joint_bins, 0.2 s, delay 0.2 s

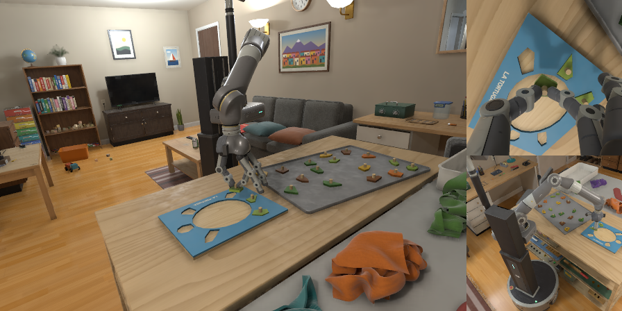R joints 29 56 -38 79 18 68 -109, 463 -514 89, 0 0 -100, 96 29 0, 7, tips 0 -16 175, 30 96 176, 0 14 178, -30 99 175. Torso joints 790. Base. Camera 1021 -1159 476, -62 72 -32, 77 63 -8

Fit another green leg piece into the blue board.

153 141 134 99 118 140 104 0 128 128 128 128 128 128 128 128 128 128 128 128 128 128 128 128
